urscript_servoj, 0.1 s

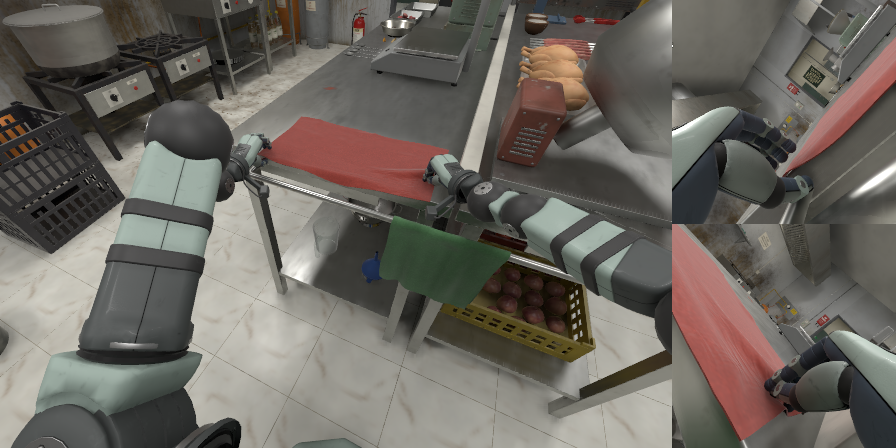R joints 104 8 55 64 1 9 -58, 713 74 870, 47 34 -82, 65 50 58, 0, tips 9 41 103, 16 41 105, 2 44 105, -10 39 103. L joints 120 16 -41 87 -42 52 -9, 644 482 865, 72 13 -68, -67 -11 -74, 26, tips 12 -20 105, 17 -59 105, 3 -59 105, -10 -59 102. Torso joints 564. Camera 127 36 1298, 62 29 -73, 43 -90 0
servoj([1.8225, 0.1309, 0.9607, 1.1113, 0.0182, 0.1638, -1.0152]) # right
rq_move(255) # right
set_thumb([0.009, 0.041, 0.103]) # right
set_index([0.016, 0.041, 0.105]) # right
set_middle([0.002, 0.044, 0.105]) # right
set_ring([-0.010, 0.039, 0.103]) # right
servoj([2.1003, 0.2746, -0.7095, 1.5125, -0.7377, 0.9135, -0.1493]) # left
rq_move(173) # left
set_thumb([0.012, -0.020, 0.105]) # left
set_index([0.017, -0.059, 0.105]) # left
set_middle([0.003, -0.059, 0.105]) # left
set_ring([-0.010, -0.059, 0.102]) # left
set_torso([0.564])

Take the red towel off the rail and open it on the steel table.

servoj([1.8301, 0.1438, 0.9585, 1.1504, 0.0171, 0.1860, -1.0162]) # right
set_thumb([0.015, 0.056, 0.096]) # right
set_index([0.016, 0.029, 0.100]) # right
set_middle([0.003, 0.039, 0.103]) # right
set_ring([-0.010, 0.038, 0.102]) # right
rq_move(171) # left
